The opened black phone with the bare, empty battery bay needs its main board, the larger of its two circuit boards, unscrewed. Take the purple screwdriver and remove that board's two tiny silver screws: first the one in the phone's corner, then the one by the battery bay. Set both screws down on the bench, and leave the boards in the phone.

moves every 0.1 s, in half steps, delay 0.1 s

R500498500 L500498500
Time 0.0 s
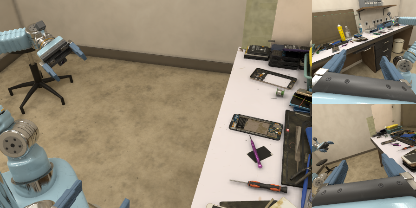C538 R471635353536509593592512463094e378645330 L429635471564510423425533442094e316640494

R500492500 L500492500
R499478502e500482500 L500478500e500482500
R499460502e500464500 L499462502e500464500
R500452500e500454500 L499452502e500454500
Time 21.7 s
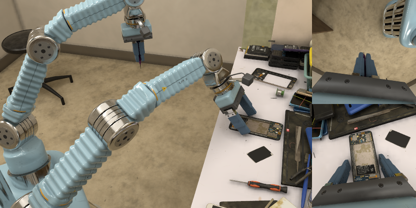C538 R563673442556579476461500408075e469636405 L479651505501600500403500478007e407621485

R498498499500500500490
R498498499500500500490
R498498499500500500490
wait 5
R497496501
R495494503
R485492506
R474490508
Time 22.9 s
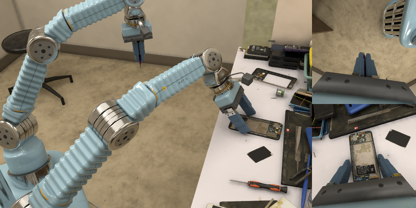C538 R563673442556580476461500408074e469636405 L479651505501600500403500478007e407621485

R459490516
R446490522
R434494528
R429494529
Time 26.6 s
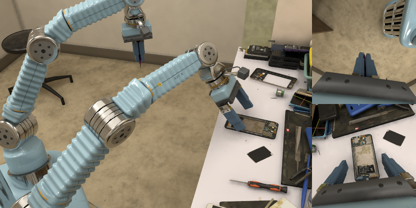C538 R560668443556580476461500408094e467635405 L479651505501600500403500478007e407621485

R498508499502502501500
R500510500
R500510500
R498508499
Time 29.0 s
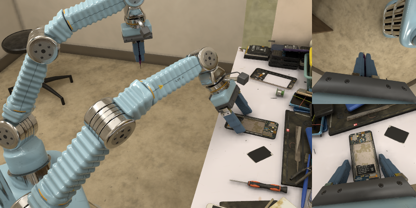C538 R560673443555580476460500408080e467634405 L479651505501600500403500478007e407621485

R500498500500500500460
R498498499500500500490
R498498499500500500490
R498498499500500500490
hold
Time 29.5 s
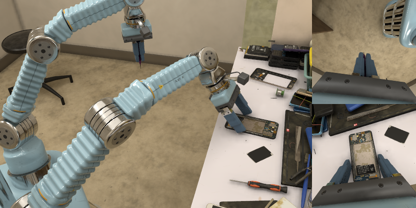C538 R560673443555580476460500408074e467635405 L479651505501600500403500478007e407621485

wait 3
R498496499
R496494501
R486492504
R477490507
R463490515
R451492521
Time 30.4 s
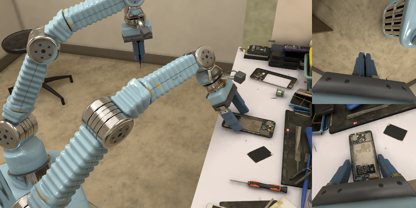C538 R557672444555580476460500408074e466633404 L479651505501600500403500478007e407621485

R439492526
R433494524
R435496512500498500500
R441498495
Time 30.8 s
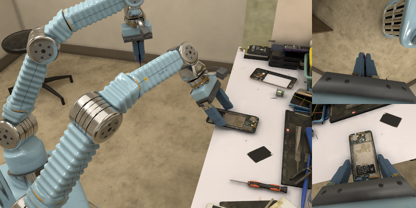C538 R545671449556580477461500408074e460628403 L479651505501600500403500478007e407621485

R451496471500496500500
R460496451499494502500
R466496432499494502500
R468498424500494500500
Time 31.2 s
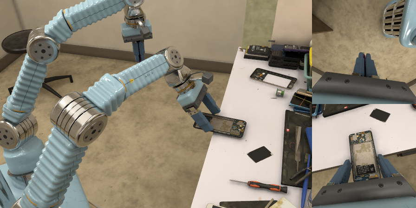C538 R536671442556580478464500407074e453621394 L479651505501600499403500478007e407621485

R471498423500494500500
R474500432500494500500
R482500447499496502500
R487502464500496500500
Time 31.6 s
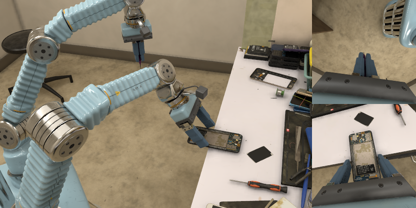C538 R531672427557580481468501405074e446616379 L479651505501600500403500478007e407621485

R492502480
hold
hold
R498498499
hold
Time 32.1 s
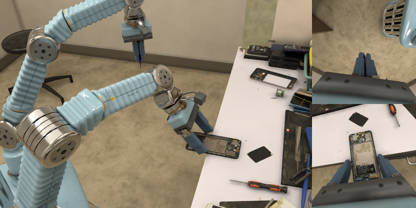C538 R529673424558580482470500405074e443616374 L479651505501600500403500478007e407622485

hold
R498498499500500500520
hold
hold
hold
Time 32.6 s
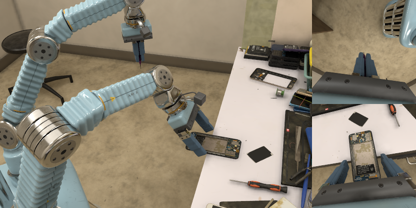C538 R529673424558580482470500405094e443616374 L479651505501600500403500478007e407622485

hold
R498496499499500497500
R497496501496500492500
R497494501495500484500
R497494501492502474500
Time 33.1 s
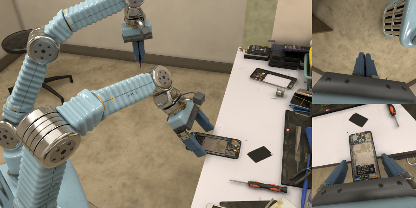C538 R529673424559578481470500405094e443615374 L479651505501600500403500478007e407622485

R497496501488502466500
R497498501487500464500
R496500501487500462500
R496502501487500462500
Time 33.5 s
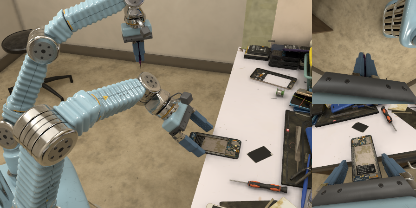C538 R529673424574562475469500405094e441615375 L479651505501600500403500478007e407622485

R498506499485500461500
R498506499485500463500
R498508499487500464500
R497508501491500470500
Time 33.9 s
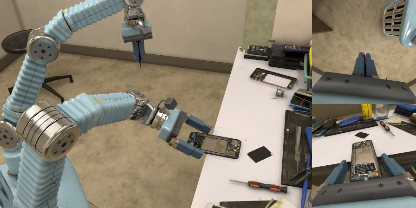C538 R529674424588538471469499405094e442615379 L479651505501600500403500478007e407622485

R497504501494500479500
R498500499496500488500
hold
hold
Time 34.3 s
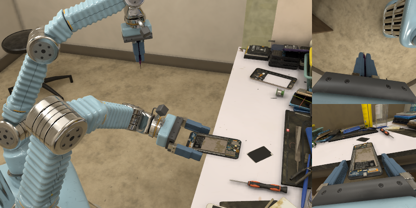C538 R529675424593521470469500405094e445616384 L479651505501600500403500478007e407621485

hold
R498498499500500500460
R498498499500500500460
R498496499500500500460
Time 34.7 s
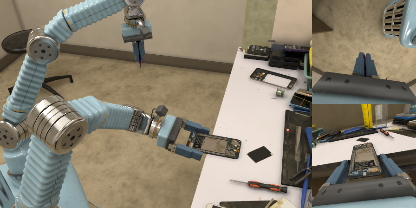C538 R529676424593521470469500405080e445616384 L479651505501600500403500478007e407622485

R498496499500500500460
R498496499501500498490
R500496500501500498490
R500496500500500500490
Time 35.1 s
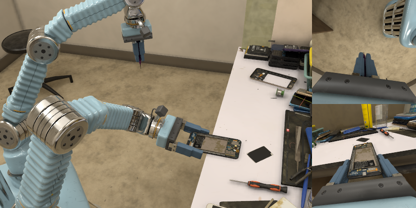C538 R529676424593521470469500405075e445616384 L479651505501600500403500478007e407622485

hold
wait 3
R498494499
R496492499
R491490501
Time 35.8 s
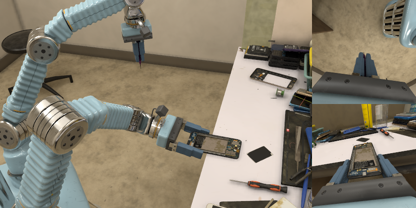C538 R529676424593521470469500405075e445616384 L479651505501600500403500478007e407622485

R484488505
R473486510
R465484516500498500500
R455482527500494500500
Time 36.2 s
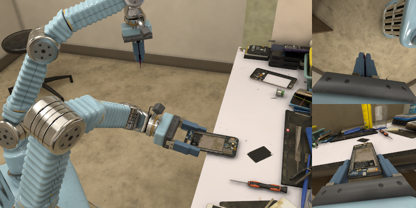C538 R526674425593521470469500405075e443616383 L479651505501600500403500478007e407622485

R446484537501492498500
R436486546501488498500
R430492557500484500500
R430494565498480499500
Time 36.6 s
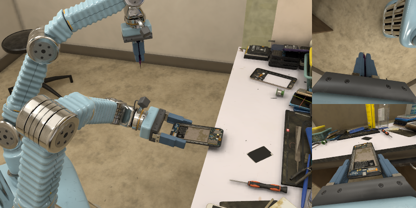C538 R515671432595521476475500403075e440614383 L479651505501600500403500478007e407622485

R427496575498476499500
R427496581500472500500
R427496581500470500500
R427498581500470500500
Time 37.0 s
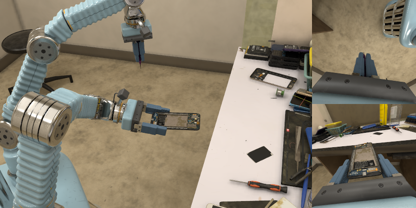C538 R500671447597521491491500400075e436613386 L479651505501600500403500478007e407622485

R428498582500472500500
R428498583500472500500
R426498583501470498500
R427498581501470498500
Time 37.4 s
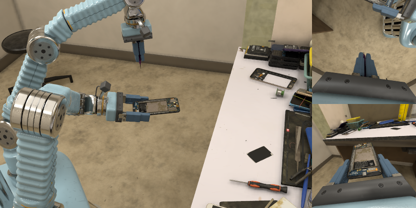C538 R485671464597521511512499401075e434613391 L479651505501600500403500478007e407622485

R428498577500472500500
R434496571502474501500
R442496561502478501500
R454496550500482500500
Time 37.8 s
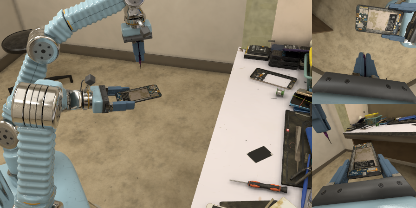C538 R470671479593521530531500405075e431613398 L479651505501600500403500478007e407622485

R464498539501486498500
R474498527501490498500
R482496515500492500500
R491496508
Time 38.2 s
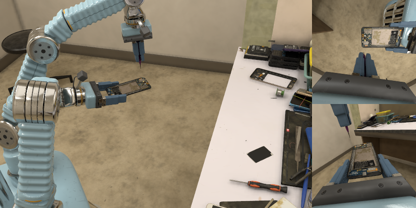C538 R462671488590520540541500409075e429614402 L479651505501600500403500478007e407622485

hold
hold
hold
hold
hold
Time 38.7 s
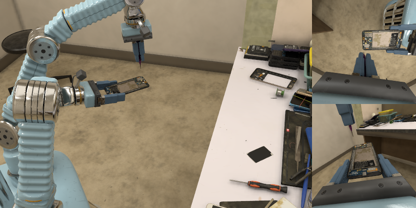C538 R461671489589521541542500409075e429614402 L479651505501600500403500478007e407622485

hold
R499496496
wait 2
R500498500
hold
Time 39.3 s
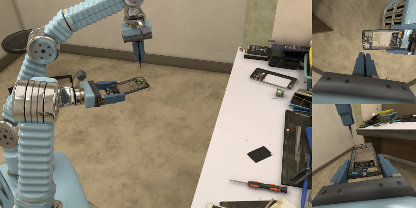C538 R461671489589521541542500409075e429614401 L479651505501600500403500478007e407622485

L498498499500504500500
L498498499500522500500
L499500497500546500500
L499500497502574501500
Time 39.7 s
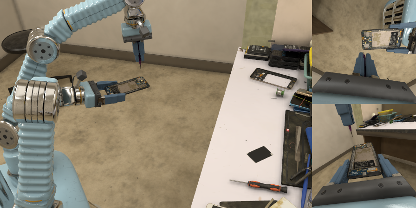C538 R461671489589521541542500409075e429614401 L479651505501600499401500483007e407622485

L498502499502592501500
L498502499500602500500
L498504499500604500500
L498504499500604500500
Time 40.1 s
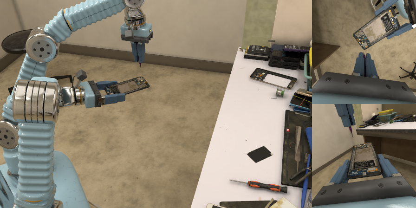C538 R461671489589521541542500409075e429614401 L479652505500600500409500542007e406622487

L498504499500604500500
L498502499500604500500
L498502499500604500500
L498502499500604500500
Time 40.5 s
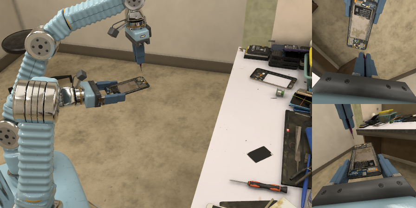C538 R461671489589521541542500409075e429614401 L479653505500600500462500592007e405622490

L498504499500604500500
L498504499501604498500
L498504499501604498500
L500502500502604501500
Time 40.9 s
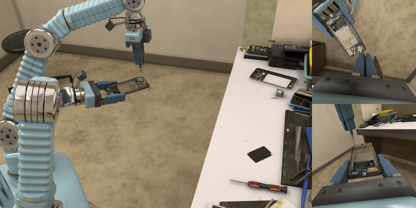C538 R461671489589521541542500409075e429614401 L479655505500600500535500594007e404622493

L501502498502604501500
L501504498500606500500
L498504499500606500500
L498502499500604500500
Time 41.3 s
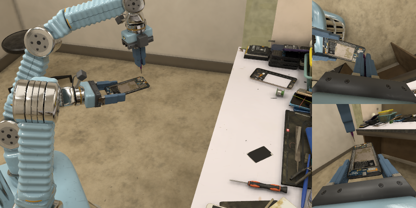C538 R461671489589521541542500409075e429614401 L479656505500600500589500545007e404623495

L499502497500604500500
L499502497500604500500
L499504497500606500500
L498504499500606500500
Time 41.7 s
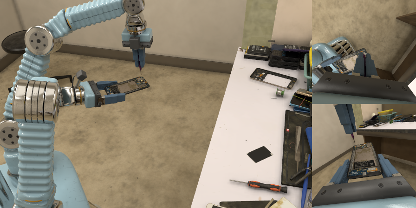C538 R461671489589521541542500409075e429614401 L479657505500600500596500474007e403623498

L499502497500602500500
L499502497500586500500
L499500497500566500500
L501498498500538500500
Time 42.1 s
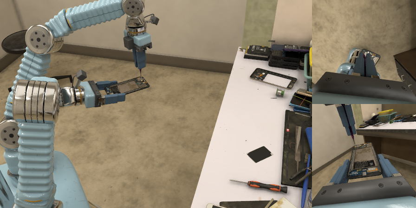C538 R461671489589521541542500409075e429614401 L479658505500600500557500418007e403624500

hold
hold
hold
L499502497
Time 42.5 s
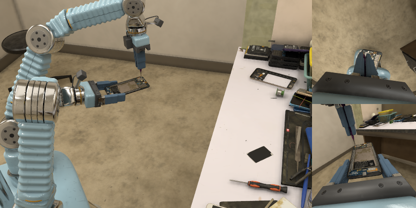C538 R461671489589521541542500409075e429614401 L479658505500600500542500409007e403624501

L498506499
L498506499
hold
hold
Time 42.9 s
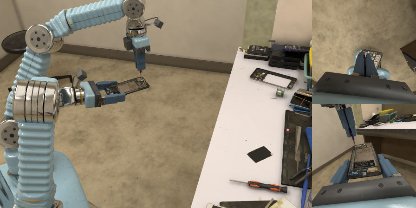C538 R461672489589521541542499409075e429614401 L479660505500600500543500410007e403624501

hold
L498496499501476498500
L498498499501434498500
L498498499500400500500
L499498497500388500500
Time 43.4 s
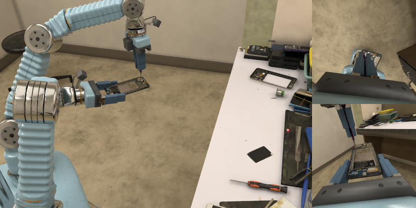C538 R461672489589521541542499409075e429614401 L479660505501600500560500420007e402624501

L499498497500386500500
L498498499500386500500
L498498499500386500500
L498498499500386500500
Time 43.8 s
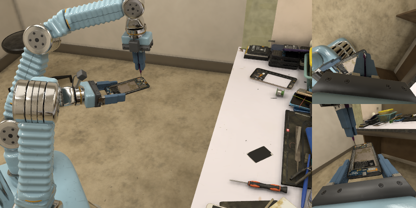C538 R461672489589522541542499409075e429614401 L479660506500600500599500487007e402623498

L498498499500388500500
L498498499500386500500
L501498498502386501500
L499498497502384501500
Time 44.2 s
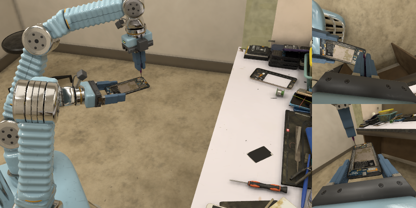C538 R461672489588522541543499410075e429614401 L479660506500600499578500563007e402622496

L500498500500384500500
L498498499501384498500
L499498497502386501500
L499498497502388501500
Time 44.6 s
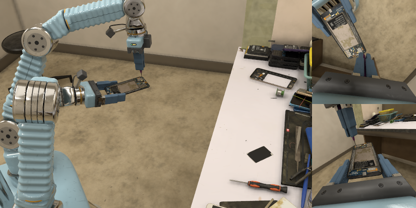C538 R461672489588522542543499410075e429614401 L479660505500600499507501600007e402621493

L498498499500386500500
L498498499500384500500
L499496497502386501500
L499498497502386501500
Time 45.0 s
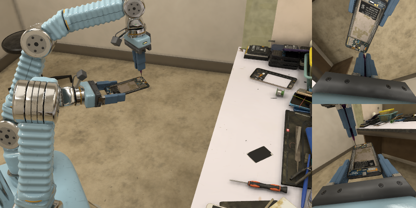C538 R461672489588521542543499410075e429614401 L479660505500600499433501574007e402620491

L498498499500386500500
L498498499500384500500
L498498499499386502500
L499498497501386503500
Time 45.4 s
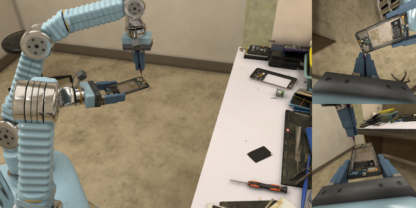C538 R461672489588521542543499410075e429614401 L479660505501600499400501502007e403620488

L498498499501386503500
L499500497502386501500
L496498499500386500500
L496498499500386500500
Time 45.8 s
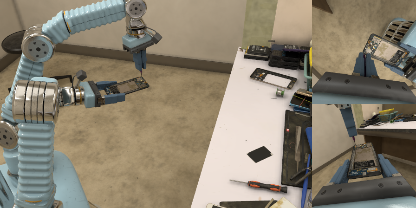C538 R461672489588522542543499410075e429614401 L479660505501600500429500429007e404620485

L496498499499412502500
L497500497499454502500
hold
hold
